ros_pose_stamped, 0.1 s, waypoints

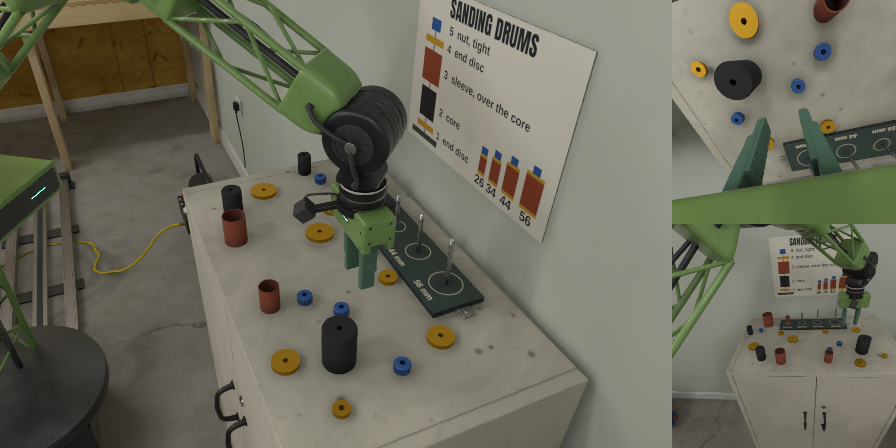R 985 -165 106, 0 0 -100, -57 82 0, 38. Base. Camera 1069 -783 656, -15 79 -59, 98 20 1
pose: {position: {x: 0.9848, y: -0.1652, z: 0.1064}, orientation: {x: 0.298, y: -0.955, z: -0.001, w: 0.000}}
gripper: {position: 0.0378}
base: {forward: 0.0000, left: 0.0000, turn_left: 0.000}

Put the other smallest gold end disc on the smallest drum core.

pose: {position: {x: 0.9889, y: -0.2669, z: 0.1033}, orientation: {x: 0.293, y: -0.956, z: 0.002, w: -0.001}}
base: {forward: -0.0003, left: 0.0006, turn_left: -0.001}
